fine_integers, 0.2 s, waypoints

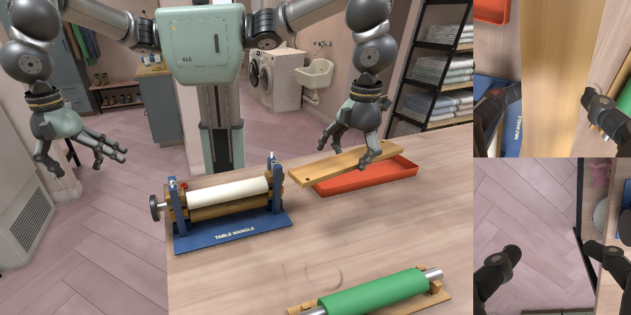R 637 -196 246, -1 0 -100, -39 92 0, 59, tips 0 -39 145, 23 103 129, 0 38 146, -23 102 129. L 533 442 220, 0 -1 -100, 86 52 0, 50, tips 0 35 144, 23 -77 145, 0 -33 146, -23 -78 144. Base. Camera 1071 243 544, -85 -12 -52, -11 99 -5
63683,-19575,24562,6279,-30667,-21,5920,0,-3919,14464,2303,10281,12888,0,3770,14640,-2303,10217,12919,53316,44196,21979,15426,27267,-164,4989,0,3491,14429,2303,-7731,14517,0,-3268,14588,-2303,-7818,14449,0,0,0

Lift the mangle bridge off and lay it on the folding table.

63677,-19591,24575,6278,-30673,-34,5950,0,-3921,14468,2303,10273,12895,0,3743,14644,-2303,10186,12953,53198,49434,21227,15116,27536,-50,3524,0,-89,13133,2303,-7780,14506,0,1700,12184,-2303,-7788,14461,-3,-12,2
